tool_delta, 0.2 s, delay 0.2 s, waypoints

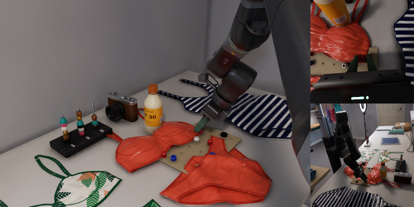R 140 497 826, -42 87 26, 53 0 85, 25. Base. Camera 526, -1 45 90, 100 1 0

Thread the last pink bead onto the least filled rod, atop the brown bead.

R498500504500500500475 B501500499
